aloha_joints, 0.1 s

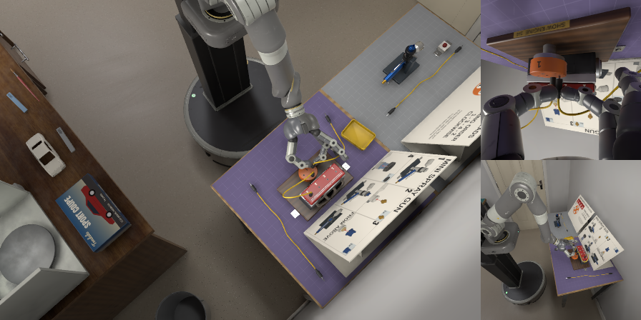R joints 14 44 14 134 33 -66 -83, 639 -53 91, 82 -19 -54, 23 97 1, 3, tips 0 -17 159, 30 95 176, 0 10 161, -30 95 176. Torso joints 841. Base. Camera 903 -377 1388, -30 10 -95, 56 82 -9
[0.241, 0.769, 0.238, 2.339, 0.578, -1.153, -1.453, 0.02, 0.000, -0.017, 0.159, 0.030, 0.095, 0.176, 0.000, 0.010, 0.161, -0.030, 0.095, 0.176, 0.841, 0.000, 0.000, 0.000]

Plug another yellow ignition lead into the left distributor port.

[0.241, 0.769, 0.238, 2.339, 0.579, -1.151, -1.453, 0.02, 0.000, -0.018, 0.158, 0.030, 0.118, 0.162, 0.000, 0.014, 0.159, -0.030, 0.115, 0.165, 0.841, 0.000, 0.000, 0.000]
